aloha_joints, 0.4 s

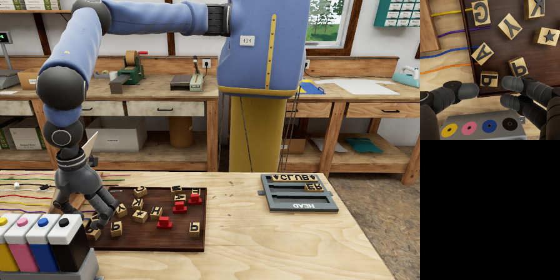R joints 94 32 -114 66 -72 12 32, 943 -348 60, -1 0 -100, -5 100 0, 32, tips 0 -28 159, 15 27 160, -15 27 160. Torso joints 722. Base. Camera 1360 93 554, -87 -23 -44, -25 97 0
[1.644, 0.563, -1.990, 1.154, -1.254, 0.207, 0.556, 0.21, 0.000, -0.028, 0.159, 0.015, 0.027, 0.160, -0.015, 0.027, 0.160, 0.722, 0.000, 0.000, 0.000]

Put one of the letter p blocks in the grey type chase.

[1.635, 0.561, -1.990, 1.147, -1.244, 0.200, 0.554, 0.21, 0.000, -0.028, 0.159, 0.015, 0.027, 0.160, -0.015, 0.027, 0.160, 0.722, 0.000, 0.000, 0.000]
